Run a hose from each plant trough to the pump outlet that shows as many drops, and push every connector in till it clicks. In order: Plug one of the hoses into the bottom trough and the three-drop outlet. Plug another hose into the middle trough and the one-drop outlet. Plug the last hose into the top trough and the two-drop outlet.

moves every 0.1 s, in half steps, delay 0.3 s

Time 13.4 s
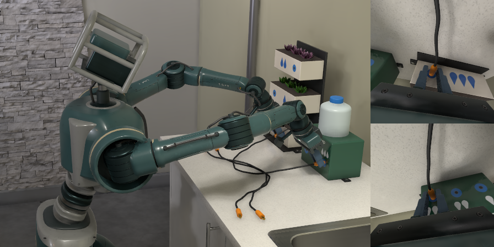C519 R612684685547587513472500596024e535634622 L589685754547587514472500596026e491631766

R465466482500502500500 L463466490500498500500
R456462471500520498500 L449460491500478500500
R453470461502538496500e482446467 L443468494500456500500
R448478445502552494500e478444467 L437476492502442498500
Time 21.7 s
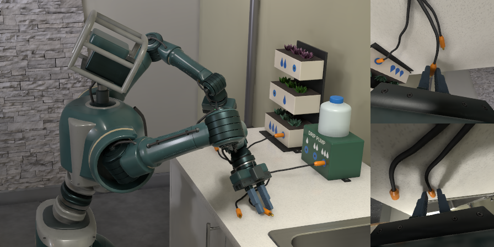C519 R560694621539574445582500558019e525618586 L536673748519583552407500536013e472607769

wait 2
R500482504500494500500 L500500500500506500500
R503464510500486500500 L502498502500512500500
R510456523500470500500 L510492503500522500500
R517458543500454500500 L520488505500534500500
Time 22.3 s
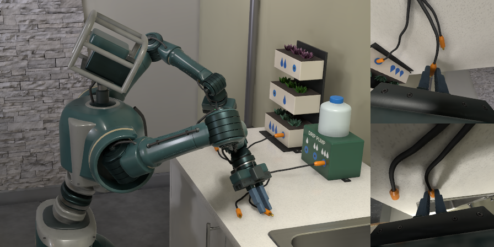C519 R560693622539574446581500558013e525618587 L536673748520583552407500536013e472607769

R529458572500446498500 L533482510500540498500
R538460598500444498500 L543476515500542498500
R545468613498448500500e511486547 L551472521500538500500
R548476617500454500500e514490559 L555470520500534500500
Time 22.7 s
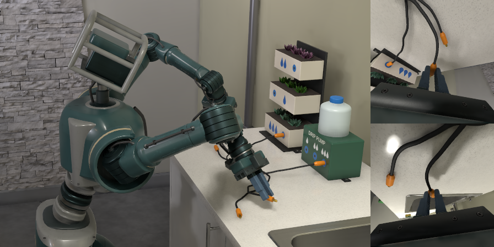C519 R563684628551575457564500577013e522615584 L539671749529583547415499553013e470607772

R548482619500458500500 L555470520500532500500
R548486619502460500500 L555470520500528500500
R550492619502464500500 L558470522500526498500
R552496617502464498500 L560470522500528498500e510506497
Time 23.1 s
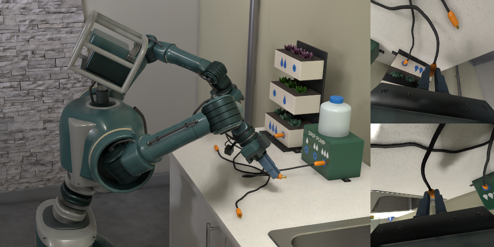C519 R572678652563574478532501595013e524612593 L550665753541583538433500574013e467610776

R552498617500464498500 L562470524500528500500
R553500613500464500500 L562472522500528500500
R555506603502464500500 L561476520500526498500
R552508585502464500500 L557480518500526498500
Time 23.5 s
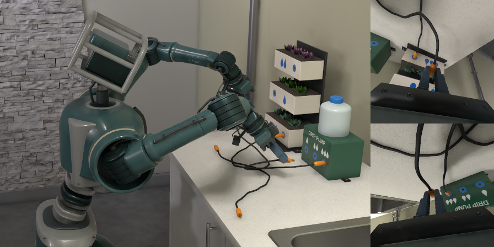C519 R583676677567574496505501600013e528615608 L563659758548583528449500586013e469612776

R544510559502470498500 L547486513500522500500
R534510536502480498500 L537492508500516500500
R521506517502490500500 L520498505500508498500
L508500501
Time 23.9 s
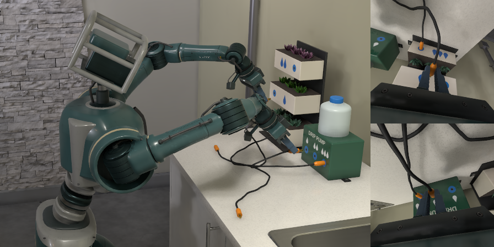C519 R594677698565575514479501598013e531622621 L575654763553583518467500594013e474616774

hold
R500502498500500500500
hold
R500502500 L498500502500500502500
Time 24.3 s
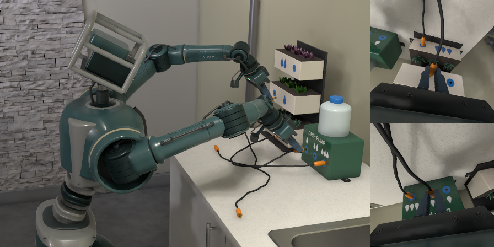C519 R598678701564574519472500596013e532626623 L579653764554583515472500596013e477618773

R499504508 L495500514500500504500
R497508518 L494500530498500506500
R496514530 L491500549497500510500
R494518536 L490502557495500512500
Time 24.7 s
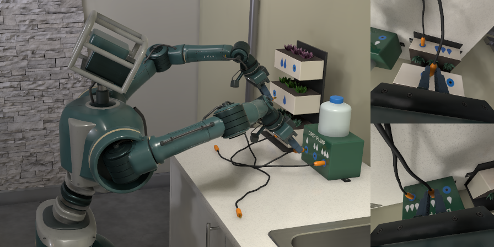C519 R598678701564574519472500596013e532626623 L579653764553583516472500596013e477618773

R496518536 L490502557497500512500
R500514532 L493502551497500510500
R506510524 L502500536499500508500
R509506515 L510500523498500506500
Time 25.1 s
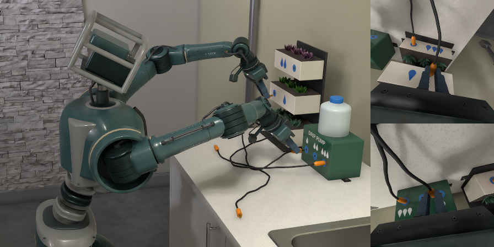C519 R597681708564574519472500596013e532628629 L577654774547587513472501596013e478619774

R513504509500498500500 L515500513
R512500507 L517500509
R512498505 L514500507
R512500505 L512500503
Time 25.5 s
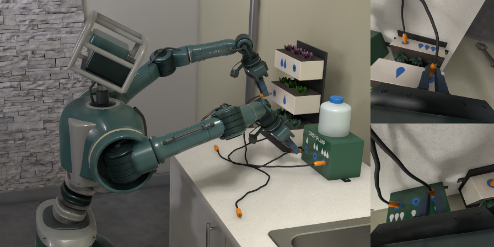C519 R599684712564574519472500596013e531631635 L578654782542590512472501596013e481621772

R512500503 L510500503
R510500503 L510500503
R510500503 L510498503
R510500503 L510496503
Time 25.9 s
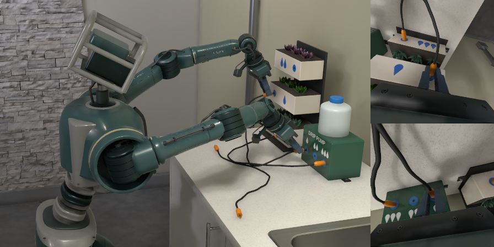C519 R601683713564574519471500596013e531633637 L581654783542590512472500596013e485623768

R510500503 L510494503
R510502503 L512490503
R510502503502500498500 L512488503
L512486503
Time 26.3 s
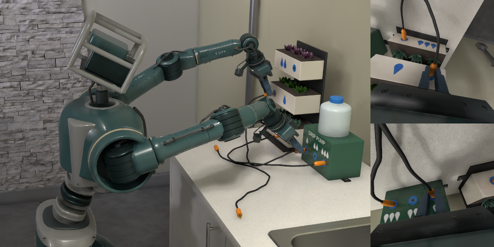C519 R602683714564575519471500596013e531634638 L581654783540591511472500596013e488624765

R510502501
hold
R510500503 L512492503
R512502503 L512496503
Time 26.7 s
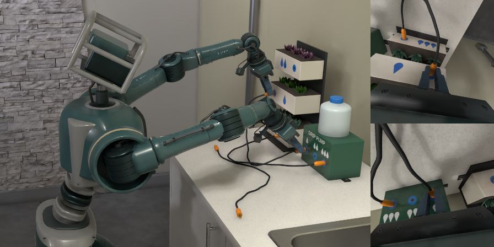C519 R602683714564575519472500596013e531634638 L582653783539591511472500596013e490624762

hold
hold
L506498502
L502500502502500494511
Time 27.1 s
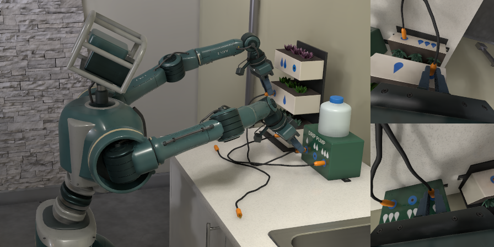C519 R603683714564575519472500596013e531634639 L582653783540591512472500596013e490624762

hold
hold
L502502500500500500500
L502502502
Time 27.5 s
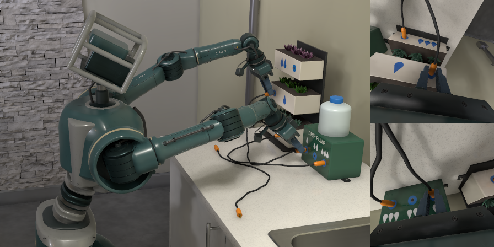C519 R603683714564575519472500596013e531634639 L582653783542590512472500596023e488624764

L500504502503500492500
L500506502505500484500
L498506502505500482500
L500506500505500486500e464490530
L500504500501500492500
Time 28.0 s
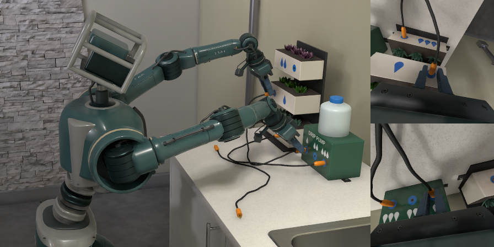C519 R603683714564575519472500596013e531634639 L582653783544589513472500596024e486623767

L502504500
L504504502500500500500
L504504502500500500476
L502502502
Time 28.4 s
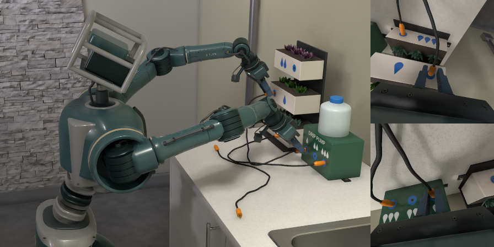C519 R603683714564575519472500596013e531634639 L581654783553583516472500596024e478621775

hold
hold
hold
hold
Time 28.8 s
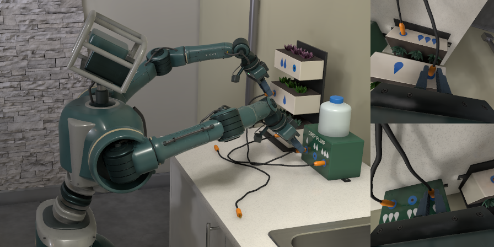C519 R603683714564575519472500596013e531634639 L581654783554583516472500596015e478622775

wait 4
L504504504
hold
hold
R512500503 L508502505499500508500
R514500503502500496500 L512500505497500514500
R520500503 L518502507
